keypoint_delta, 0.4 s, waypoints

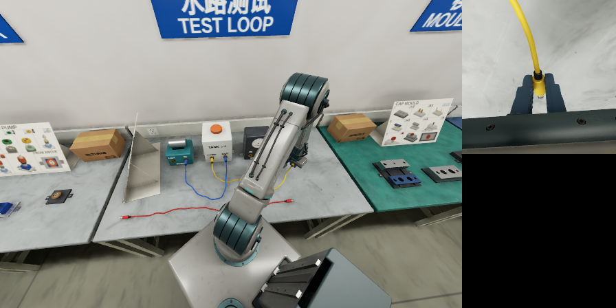R 362 722 529, 26 94 23, -66 0 75, 14. Base. Head -42 50. Camera 805, 0 77 64, 100 0 0

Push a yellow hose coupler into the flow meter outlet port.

R438500513464500540473500504 B500500500 E501500
